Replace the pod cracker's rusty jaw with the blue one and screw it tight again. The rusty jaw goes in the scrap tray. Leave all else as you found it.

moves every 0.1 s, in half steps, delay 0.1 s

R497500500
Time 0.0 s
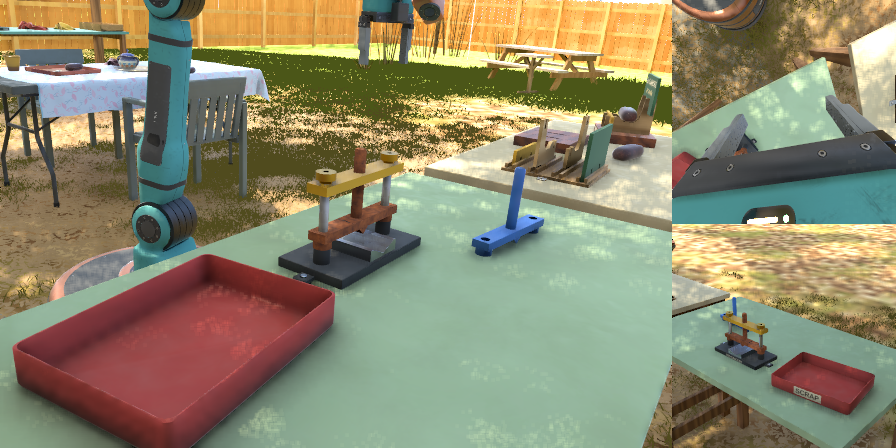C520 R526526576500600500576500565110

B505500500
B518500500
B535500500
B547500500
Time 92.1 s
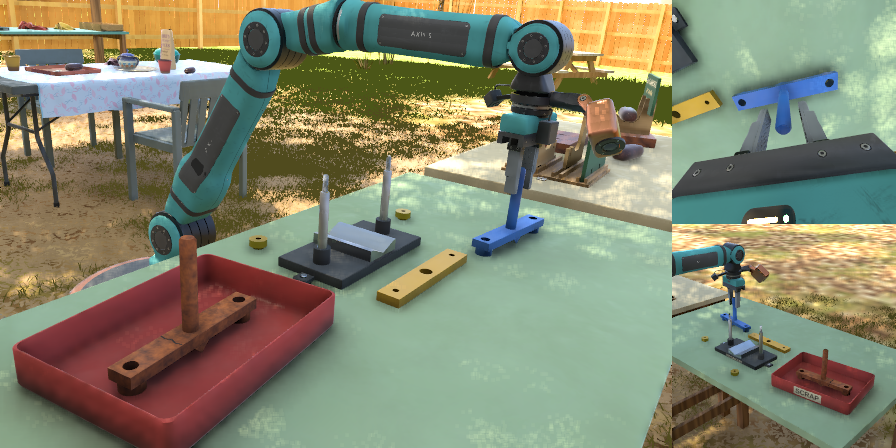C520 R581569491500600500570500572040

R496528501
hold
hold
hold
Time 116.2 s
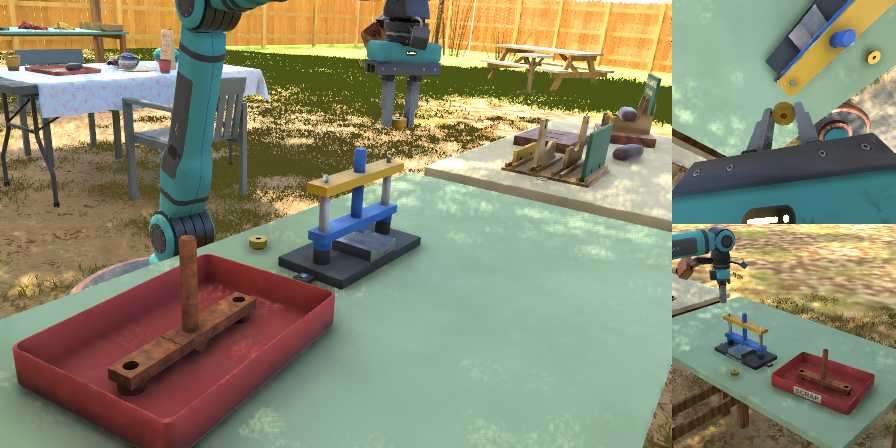C520 R526544488500600501407500464029

R490530483
hold
hold
hold
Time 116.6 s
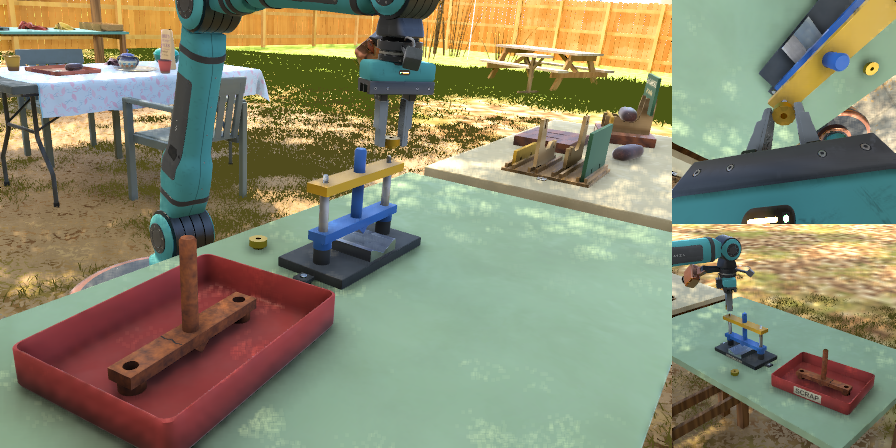C520 R524550484500600500406500465029

hold
R497506502
R497514502
R497520502
R497520500
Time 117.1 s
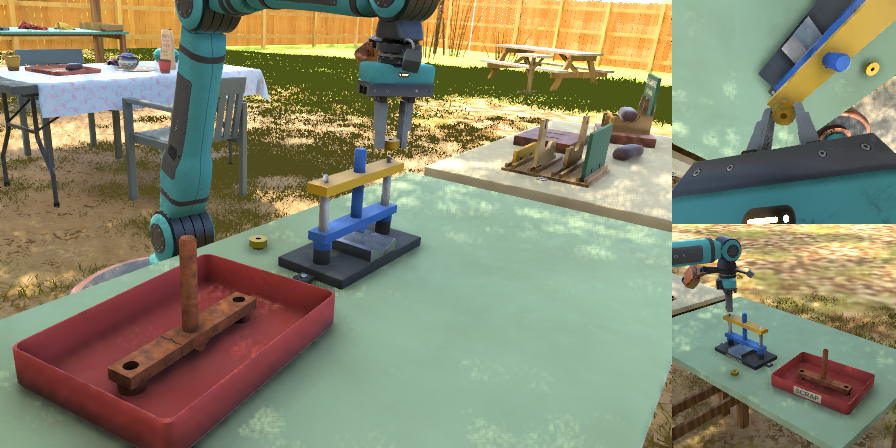C520 R524551484500600500406500465029

R497518500
R497516500499506498500
R497512500499528498500
R498506501499560498500
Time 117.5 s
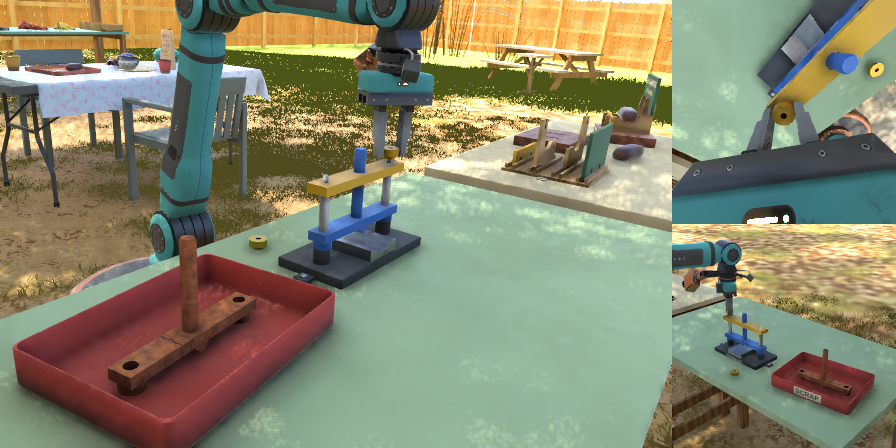C520 R524555484500600500406500465029

R498504501500594500500
R498504501500620500500
R498504501500636500500
R498504501500642500500
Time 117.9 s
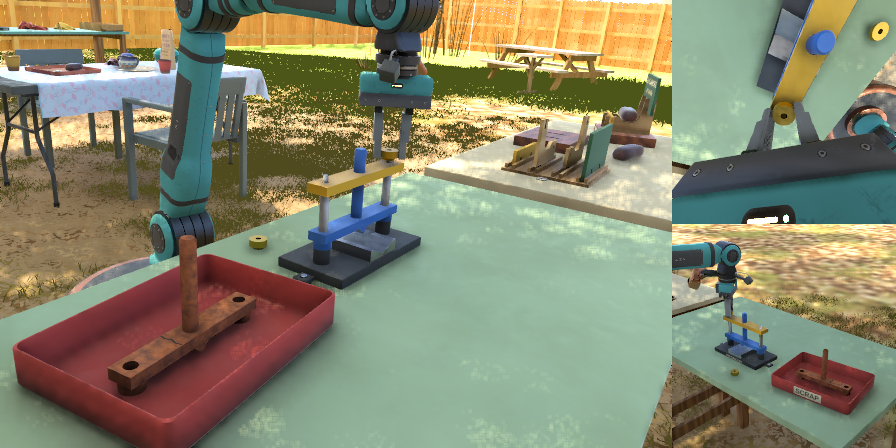C520 R524555484500600500400500509029

R498504501500644500500
R498504501499646498500
R498504501499646498500
R498504501499646498500
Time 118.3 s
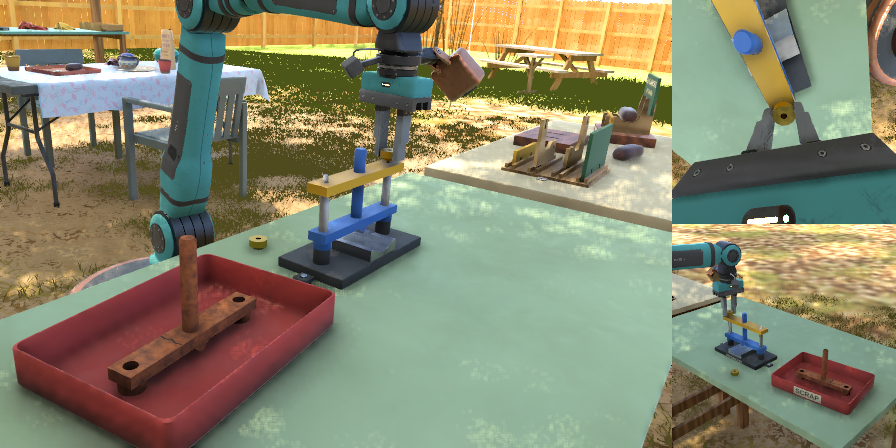C520 R524555484500600500439500579029

R498504501499644498500
R498504501499644498500
R498504501499644498500
R498504501499646498500
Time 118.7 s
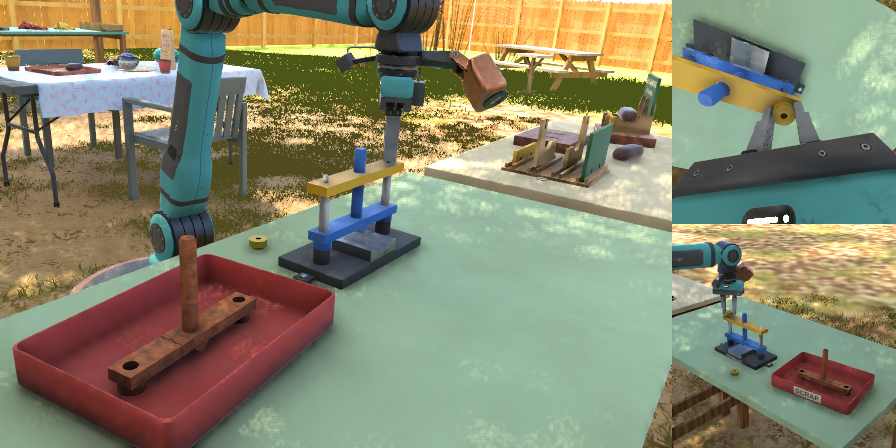C520 R524555484500600500517500599029

R497504500500646500500
R497504500500646500500
R497504500500644500500
R498504501500644500500
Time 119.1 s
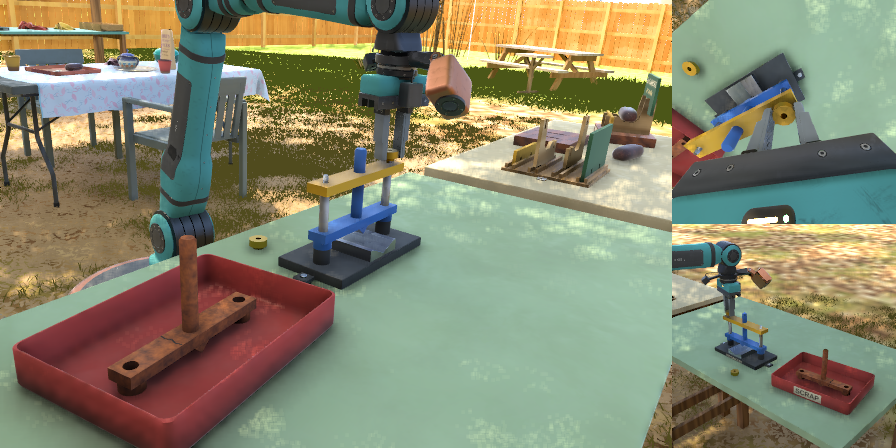C520 R524555484500600500584500554029

R498504501500644500500
R498504501500646500500
R498504501500646500500
R498504501500646500500
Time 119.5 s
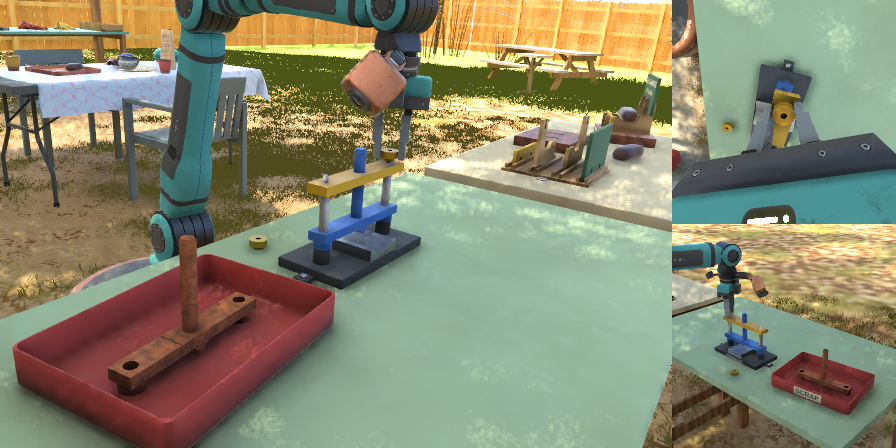C520 R524555484500600500597500474029

R498504501500644500500
R498504501500644500500
R498504501500644500500
R498504501500642497500
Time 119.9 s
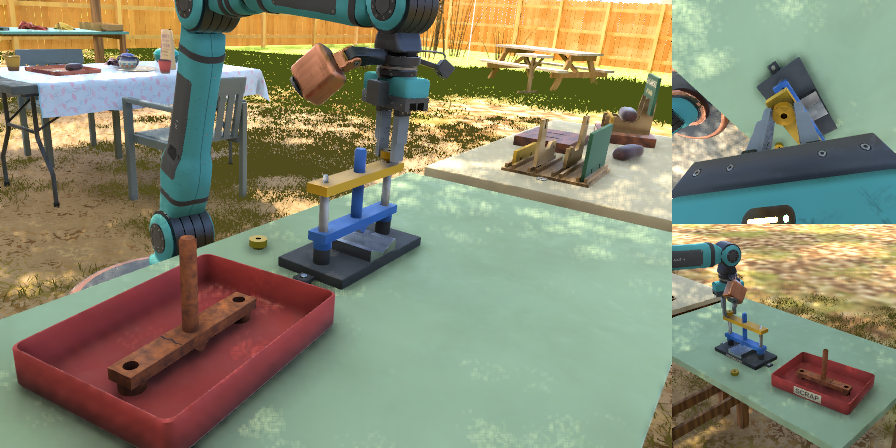C520 R524555484500600499546500411029

R498504501500628497500
R498504501500606497500
R498502501502570499500
hold
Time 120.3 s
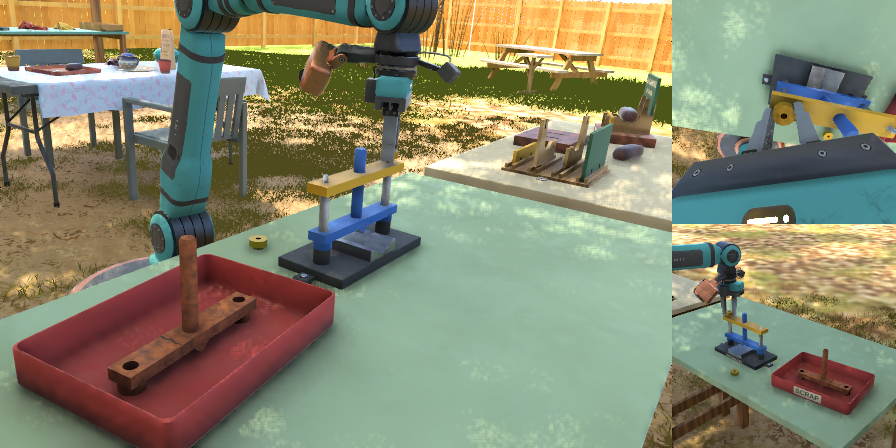C520 R524555484500600499474499404029

hold
hold
hold
hold
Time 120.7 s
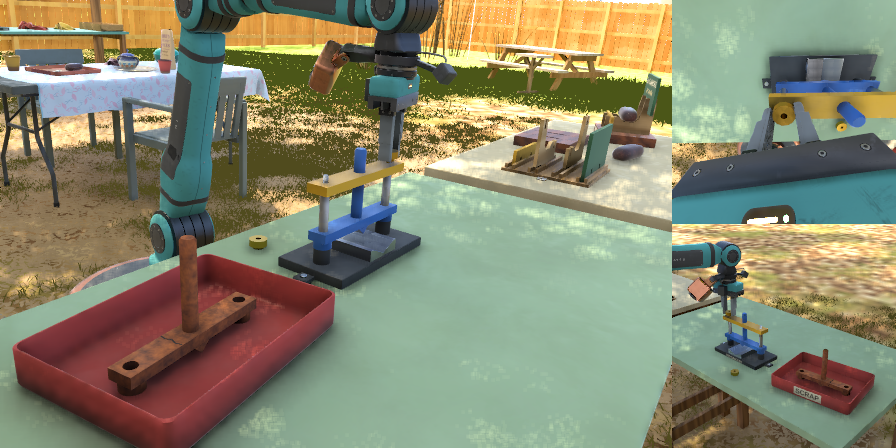C520 R524555484500600500459500409029

R497498500500500500500
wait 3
R498502501500472500510
R498502501500440500500
R498502501500402500500
R498502501500378500500
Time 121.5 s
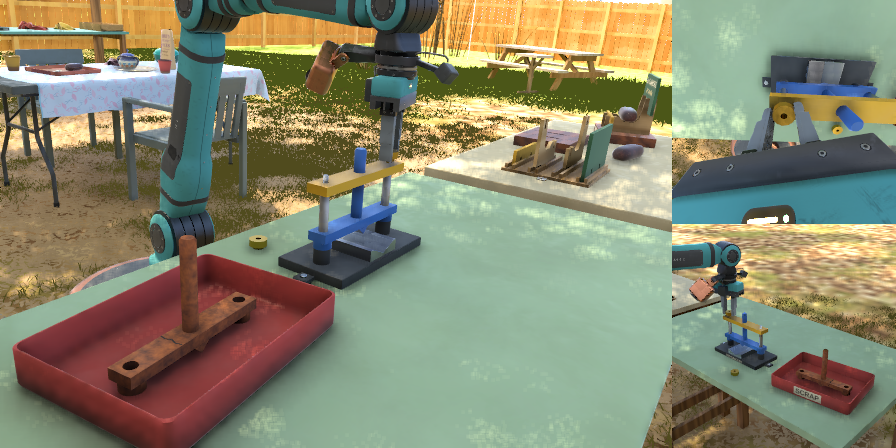C520 R524555484500600499471499404029

R498502501500364500500
R498502501500358500500
R496500501500356500500
R496500501500356500500
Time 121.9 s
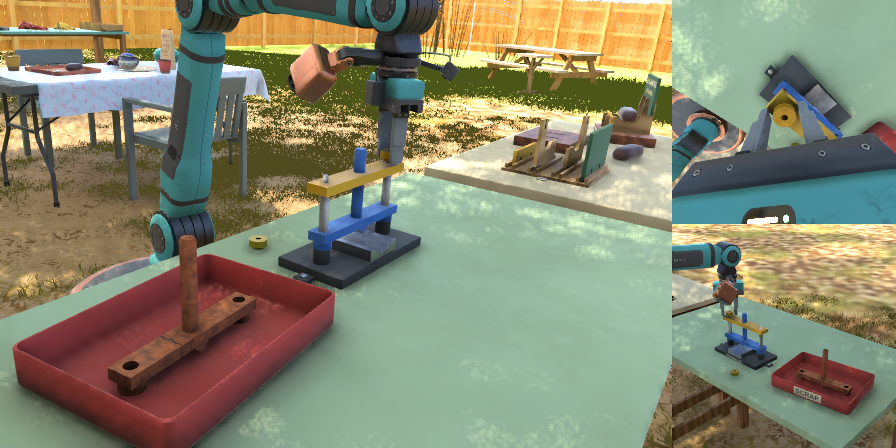C520 R524556484500600500542500409039

R497498500500356500500
R497498500500356500500
R497498500499356498500
R497500500499356498500
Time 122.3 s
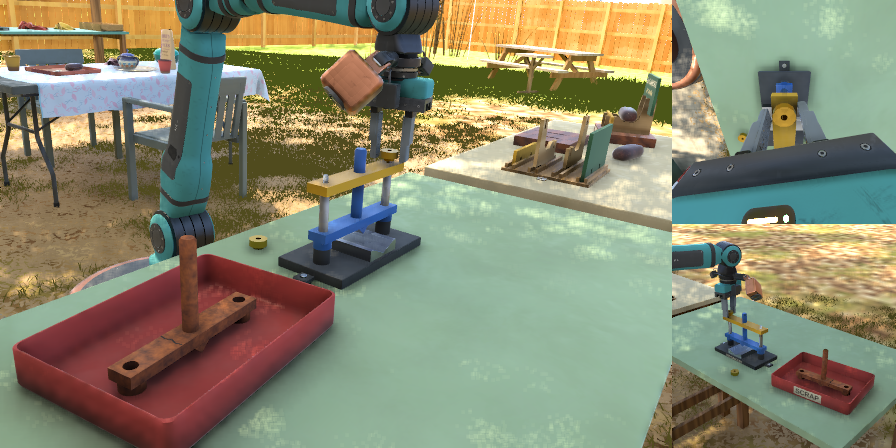C520 R524556484500600500595501470039

R497500500499356498500
R497500500500356500500
R497498500500356500500
R497498500500356500500
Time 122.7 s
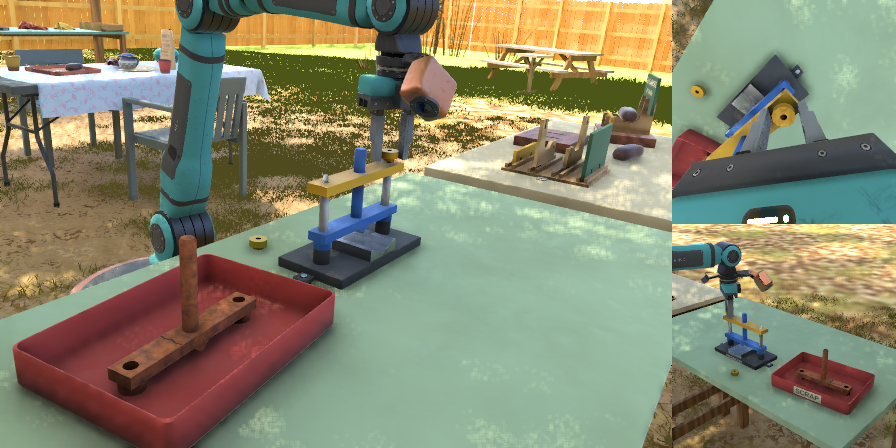C520 R524556484500600500586500550039

R497498500500356500500
R497498502502358499500
R497500502502358499500
R497500500502356499500
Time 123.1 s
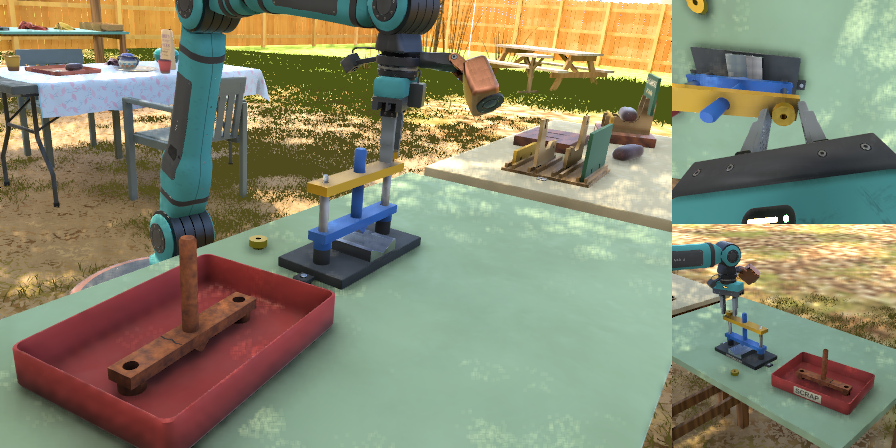C520 R524556484499600499521501598039

R497500500502356499500
R497498500500356500500
R497498500500356500500
R497498500500356500500
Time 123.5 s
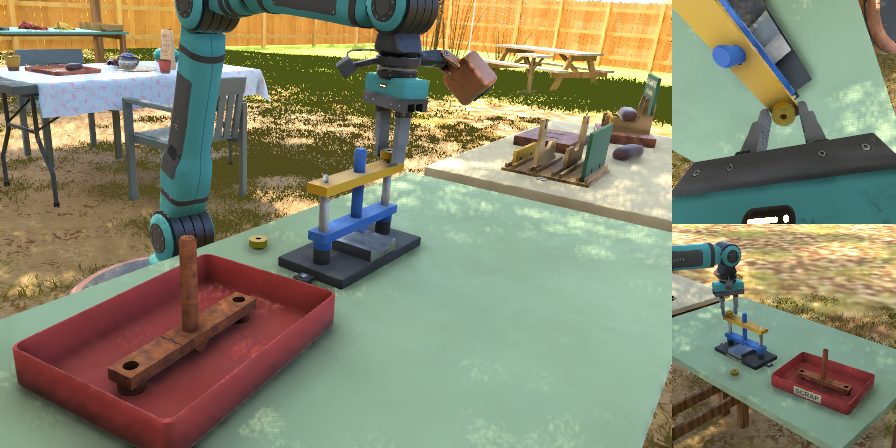C520 R524556484500600500442500582039

R497498500501356502500
R497500500501360502500
R497500500501374502500
R497500500500396500500
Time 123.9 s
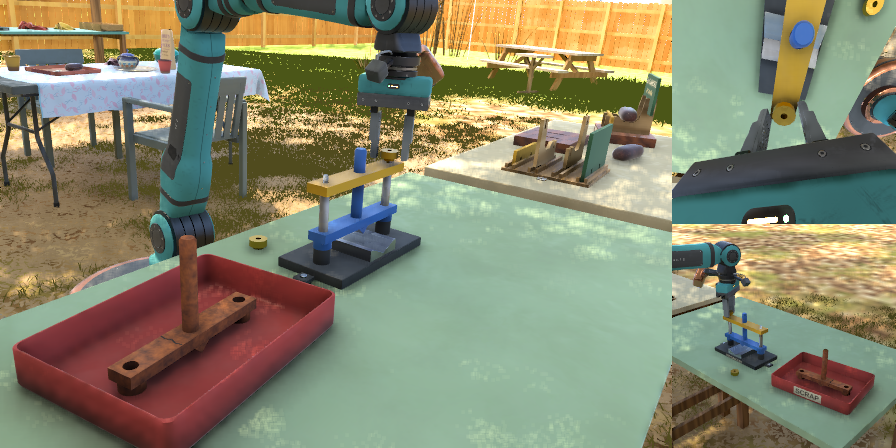C520 R524555484500600499401500512039

R497498500500432500500
R498498501500470500461
R498500501500516500500
R498500501500556500500
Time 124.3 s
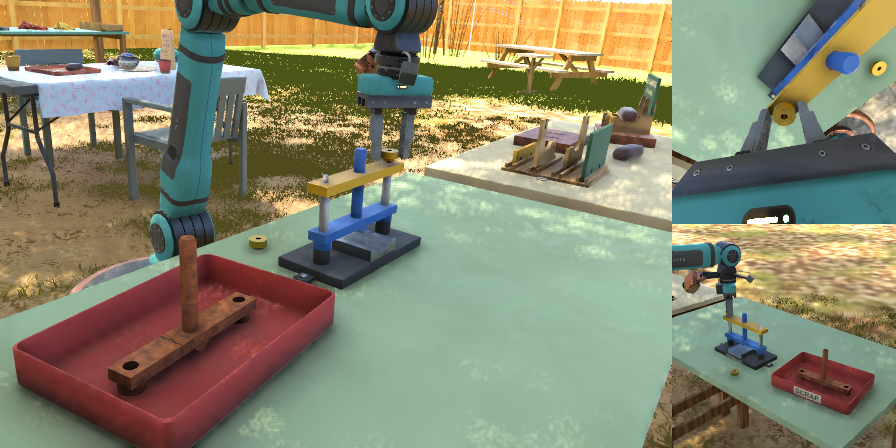C520 R524555484500600500406500466031

R498500501500596500500
R498500501500622500500
R498500501502638499500
R498500501502644499500
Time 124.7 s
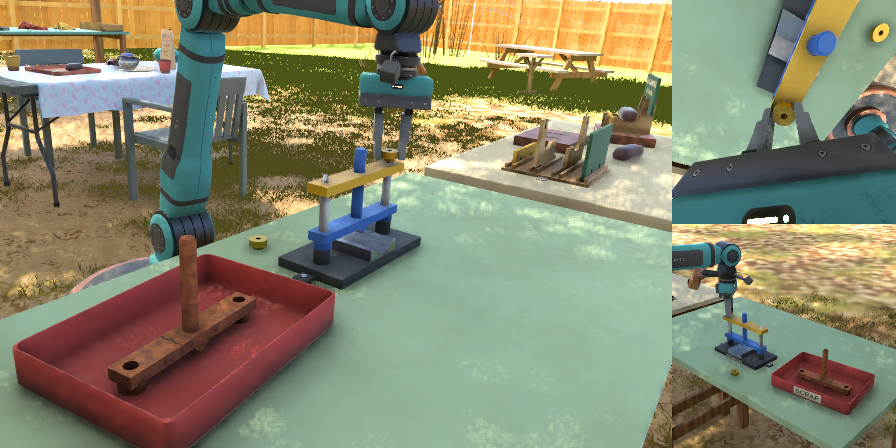C520 R524555484500600499400500508028

R498500501502646499500
R498500501499646498500
R498500501499646498500
R498500501499646498500
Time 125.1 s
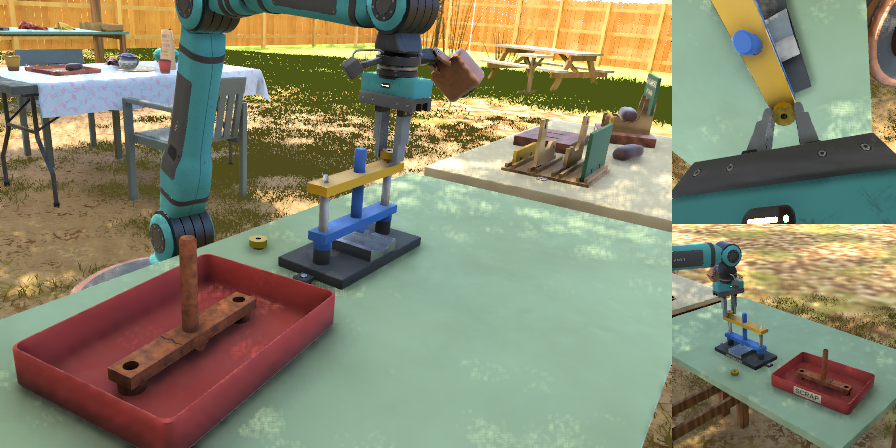C520 R524555484500600500439500579028

R498500501499646498500
R498500501499646498500
R498500501499646498500
R498500501499644498500
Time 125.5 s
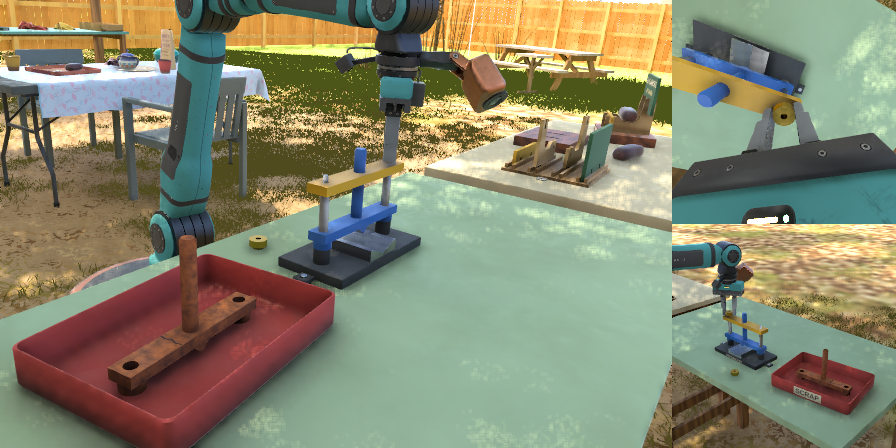C520 R524555484500600500517500599028

R498500501499644498500
R498500501500644500500
R498500501500646500500
R498500501500646500500
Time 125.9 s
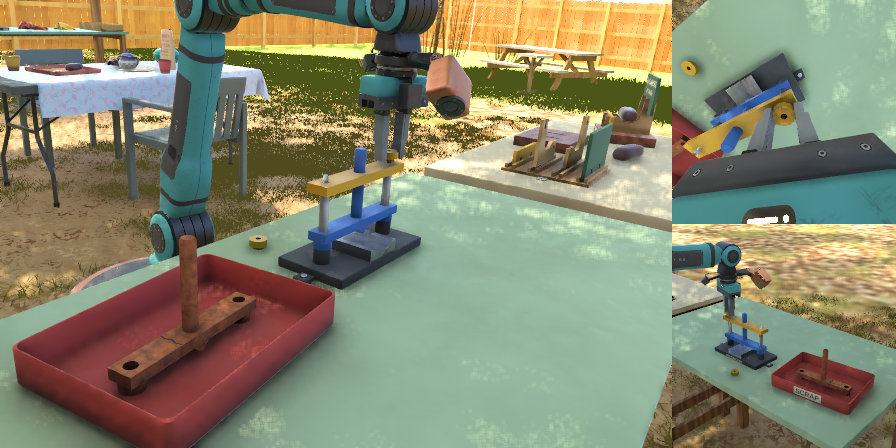C520 R524555484500600500584500554028

R498500501500646500500
R498500501500646500500
R498500501500646500500
R498500501500646500500
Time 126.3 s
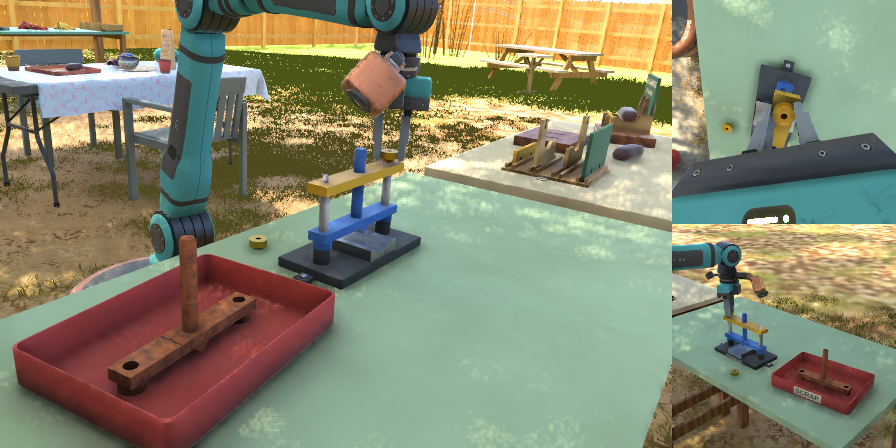C520 R524555484500600500597500474028

R498500501500646500500
R498500501500646500500
R498500501500644500500
R498500501499642498500
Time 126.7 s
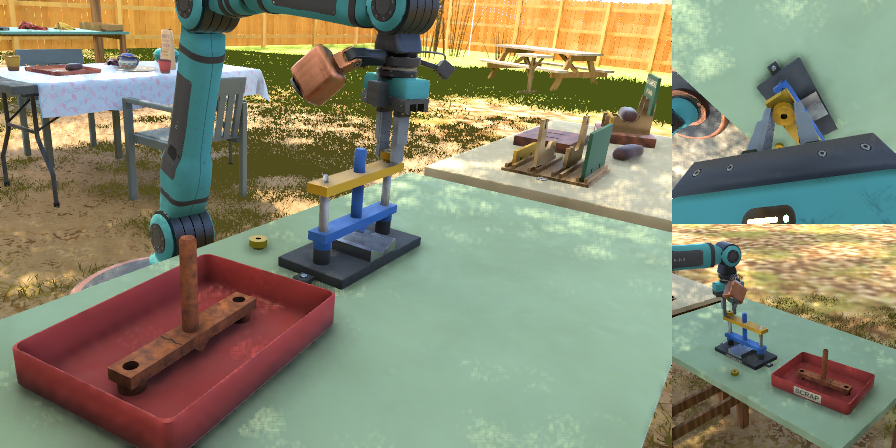C520 R524556484500600500546500411028

R498500501499628498500
R498500501499606498500
R498500501502570499500
hold
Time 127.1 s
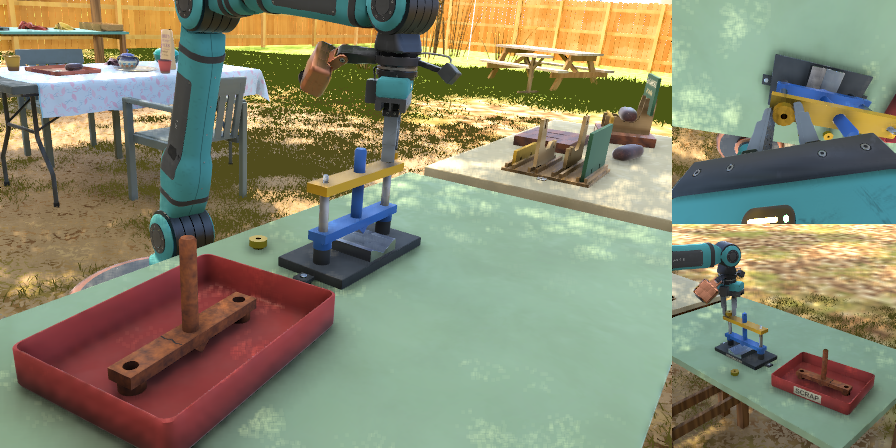C520 R524556484500600499474499404028

hold
hold
hold
hold
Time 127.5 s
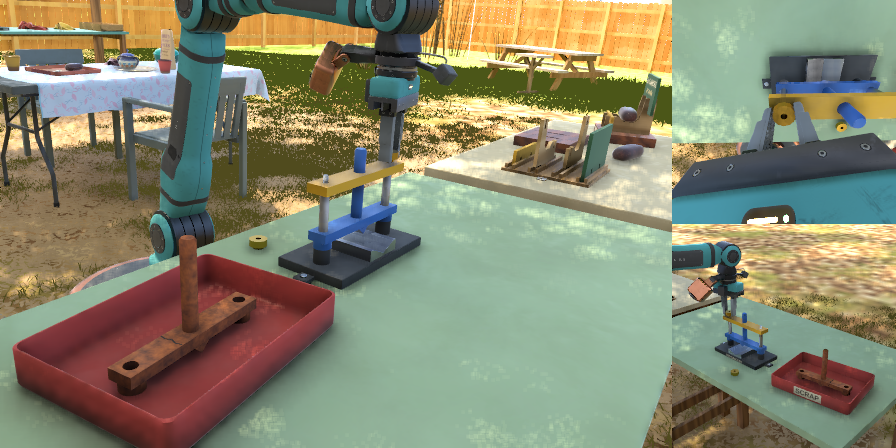C520 R524556484500600500459500409028

R498500501500472500510
R498500501500440500500
R498500501500404500500
R497500500500380500500
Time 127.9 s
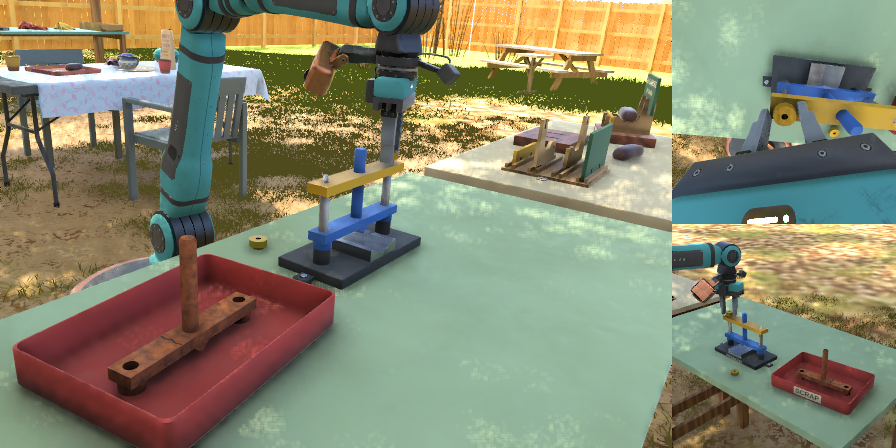C520 R524556484500600500478499403038

R497500500500364500500
R497500500500358500500
R496498501500356500500
R496498501500356500500
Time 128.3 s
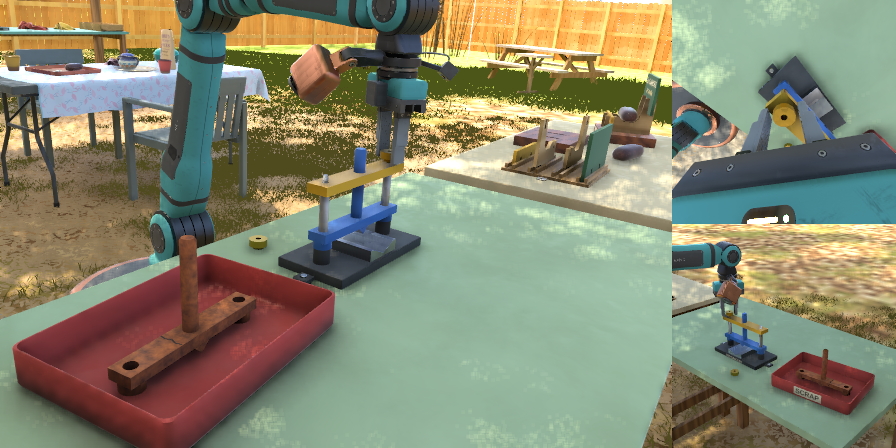C520 R524556484500600500551500414038

R496498501500356500500
R497500500500356500500
R498500501499356498500
R498500501499356498500
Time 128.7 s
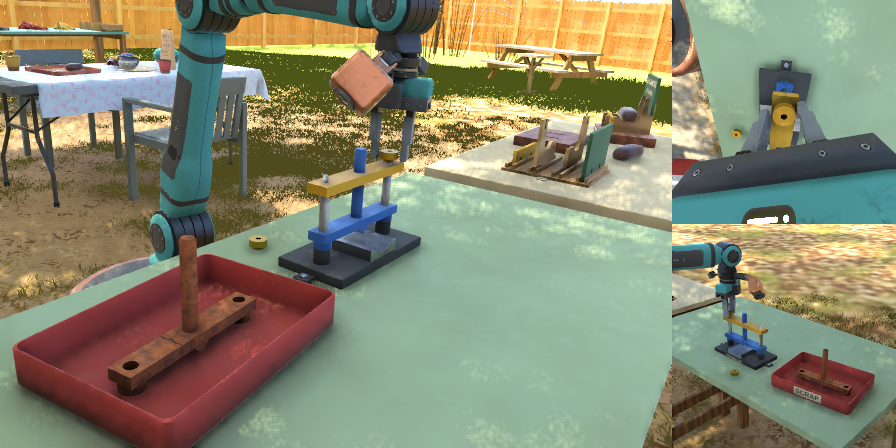C520 R524556484499600500598501480038

R497500500499356498500
R497500500500356500500
R497500500500356500500
R497498500500356500500
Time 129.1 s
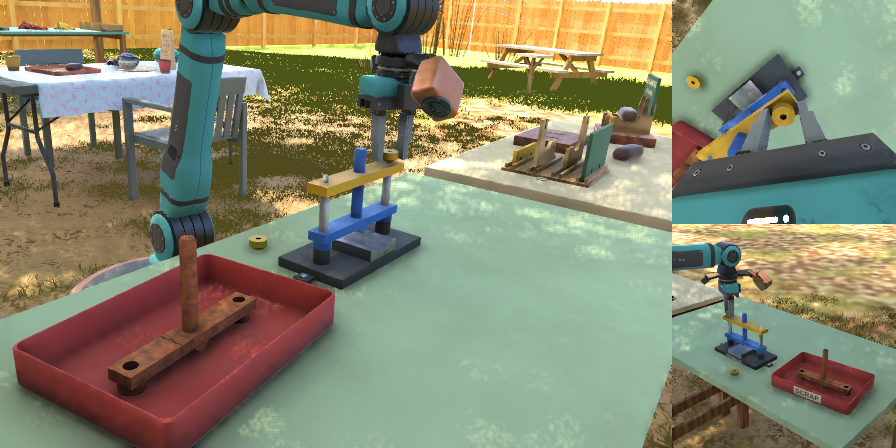C520 R524556484500600500581501559038

R497498500502358499500
R496498501502358499500
R496500501502356499500
R497500500500356500500
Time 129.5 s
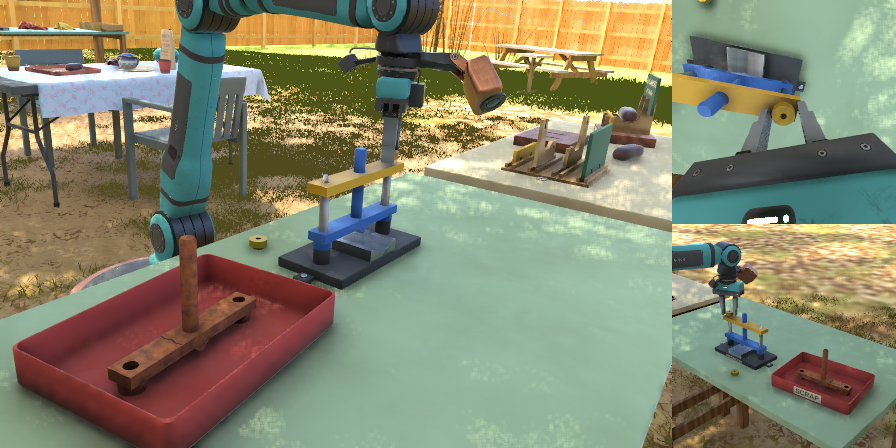C520 R524556484500600500511500599038

R497500500500356500500
R497498500500356500500
R497498500500356500500
R497498500501356502500
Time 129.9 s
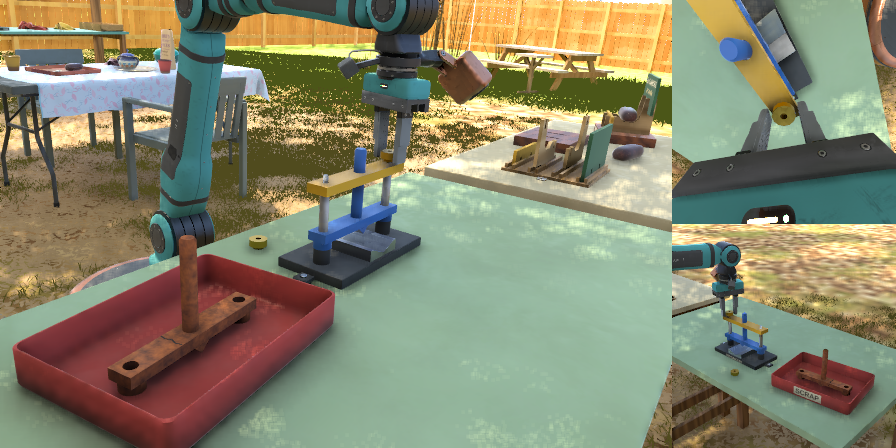C520 R524556484500600499434501575038

R497500500501356502500
R498500501501360502500
R498500501501374502500
R497500500500396500500
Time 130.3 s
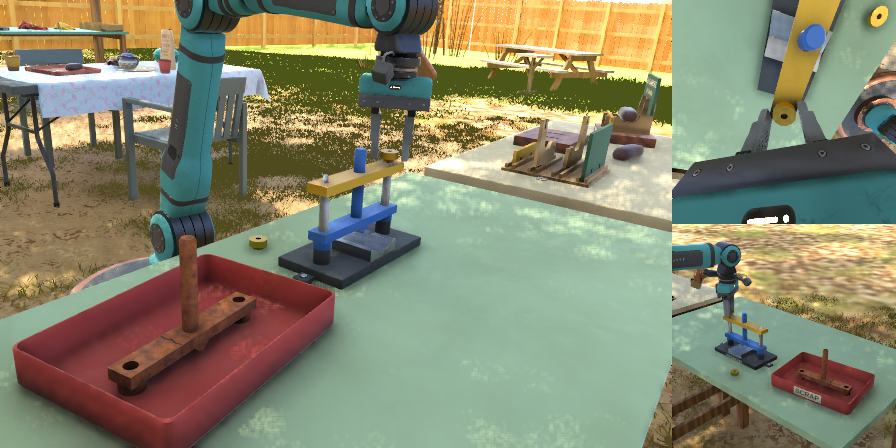C520 R524556484500600499400500503038

R497500500500432500500
R496500501500470500462
R496498501500516500500
R497498500500558500500
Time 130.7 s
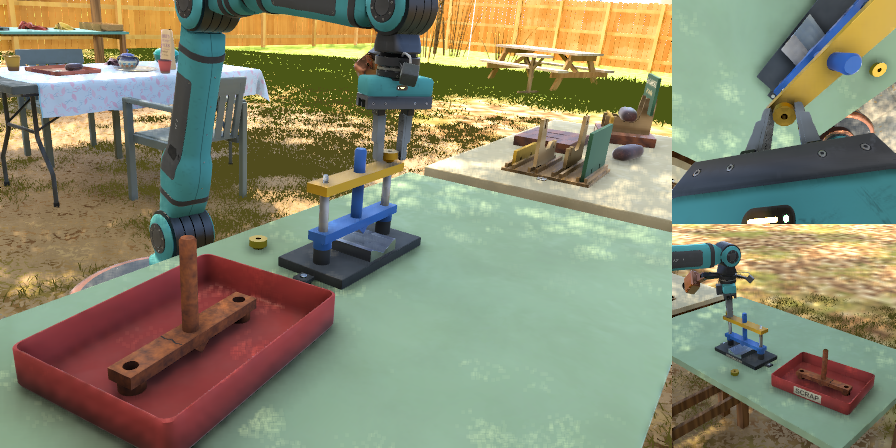C520 R524556484500600499406500466029

R498498501500596500500
R498498501502622499500
R498498501502636499500
R498498501502642499500
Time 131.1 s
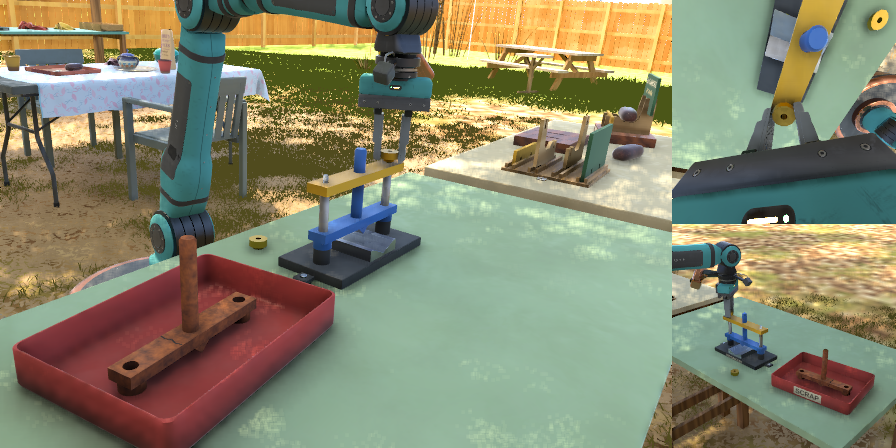C520 R524556484500600500402500519028

R498498501500644500500
R498498501500644500500
R498498501499644498500
R498498501499644498500
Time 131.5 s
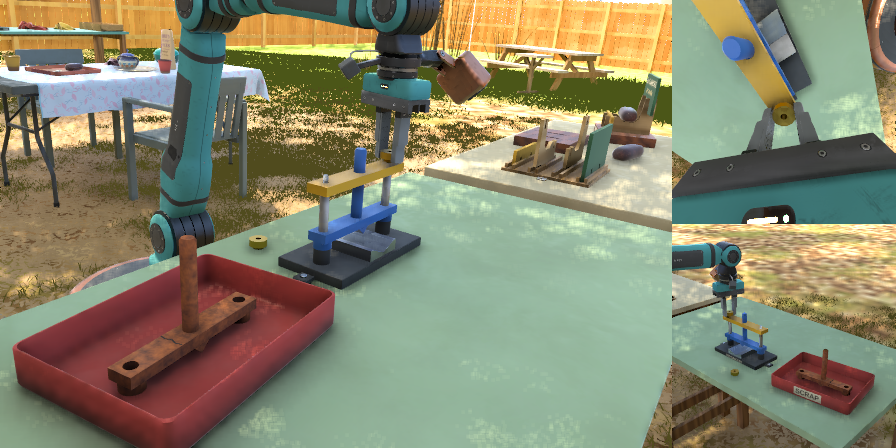C520 R524556484499600500448500585028

R498498501499644498500
R498498501499644498500
R498498501499644498500
R498498501499644498500
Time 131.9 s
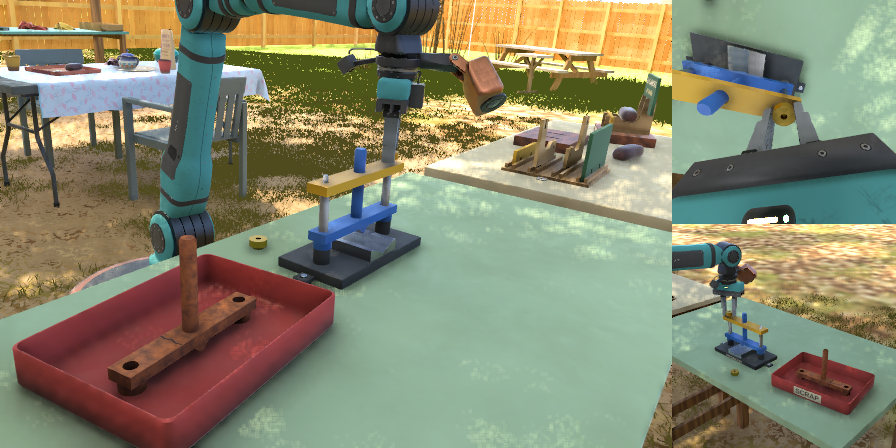C520 R524556484499600500528500596028

R498498501499644498500
R498498501499644498500
R498498501500642500500
R498498501500642500500
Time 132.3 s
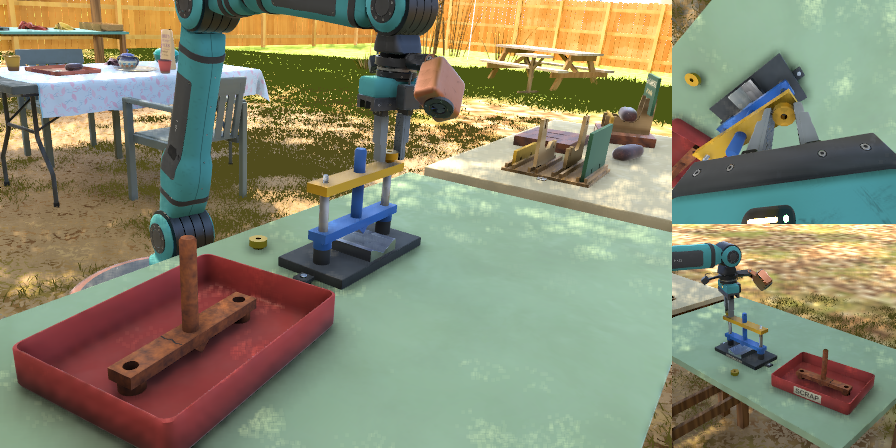C520 R524556484500600500590500544028

R498498501500644500500
R498498501500644500500
R498498501500644500500
R498498501500644500500
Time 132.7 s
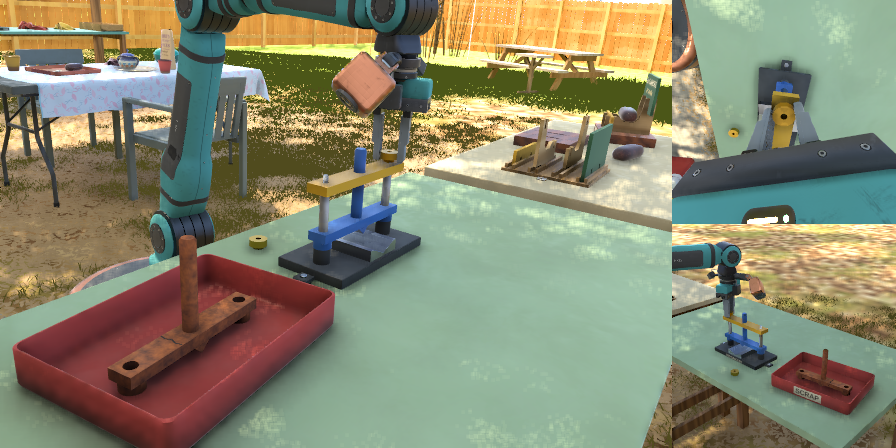C520 R524556484500600500593500464028

R498498501500644500500
R498498501500644500500
R498498501500644500500
R498498501499640498500
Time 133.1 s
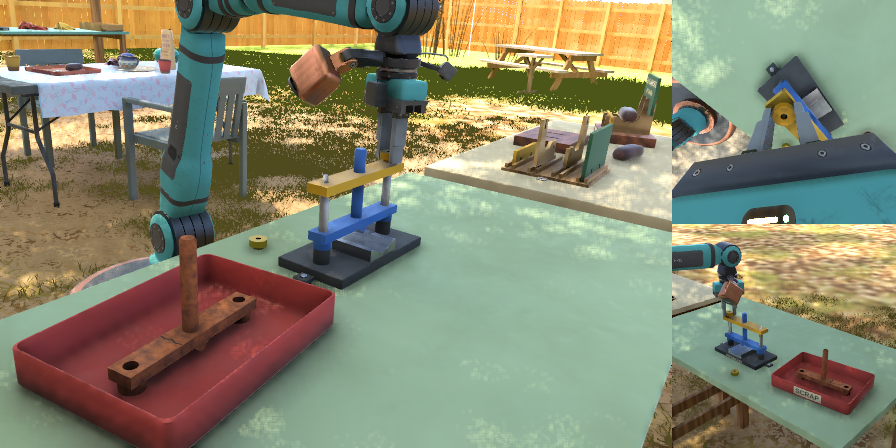C520 R524556484500600500536500407028

R498498501499626498500
R498498501499604498500
R498498501502568499500
hold
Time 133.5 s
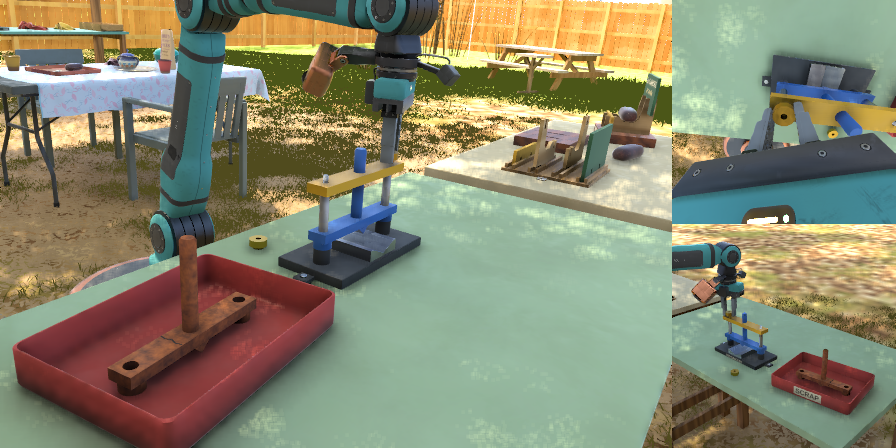C520 R524556484500600499468499405028

hold
R498498501500504500500
hold
hold
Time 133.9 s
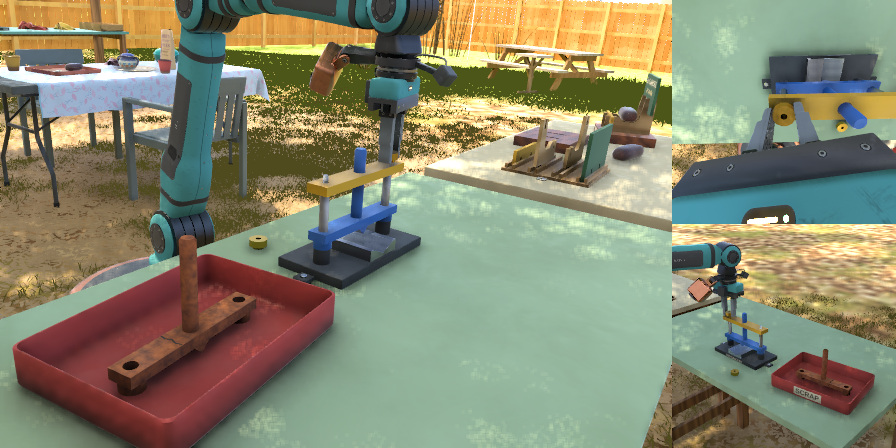C520 R524556484500600500458499409028

hold
R498498501500470500510
R498498501500438500500
R498500501500400500500
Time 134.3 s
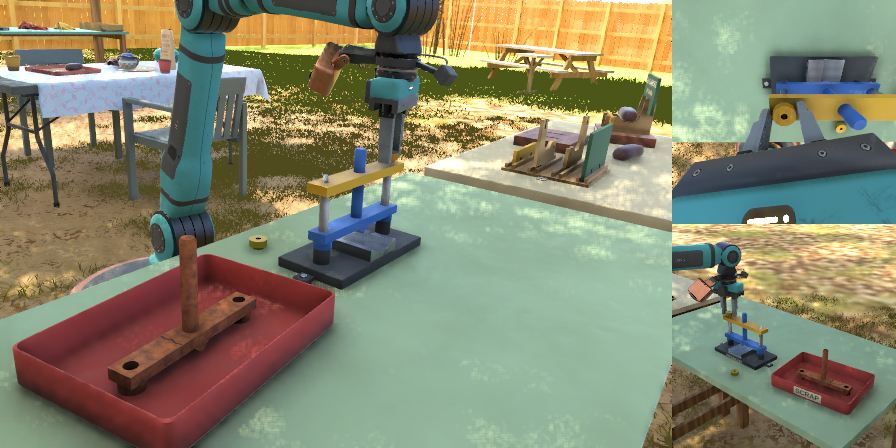C520 R524556484500600500465500406038

R497500500500378500500
R497500500500364500500
R497500500500358500500
R497500500500356500500
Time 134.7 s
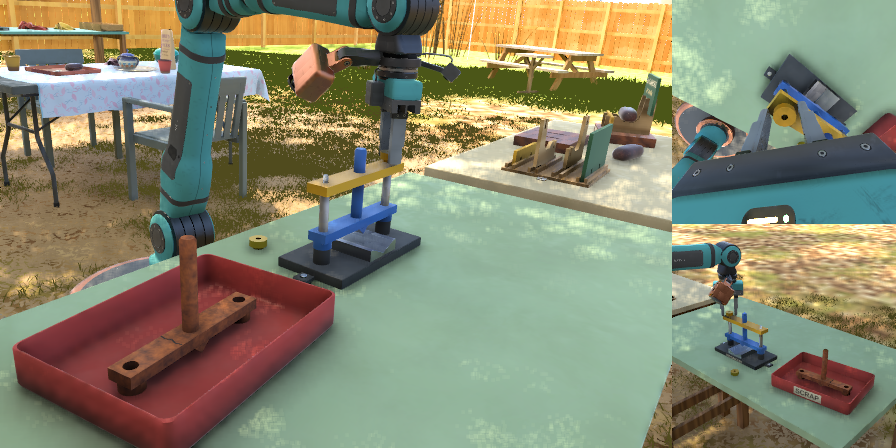C520 R524556484500600500533500405038

R496500501500356500500
R496498501500356500500
R496498501499356498500
R497498500499356498500
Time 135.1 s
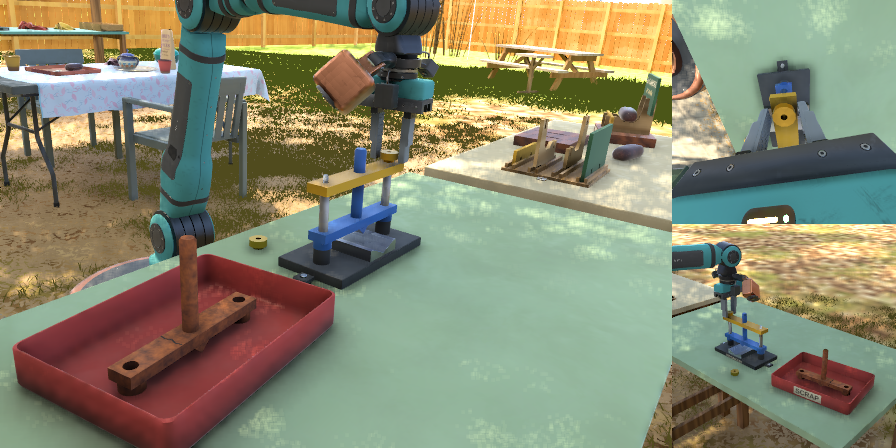C520 R524556484499600500592501461038

R497500500499356498500
R497500500500356500500
R497500500500358500500
R497500500500358500500
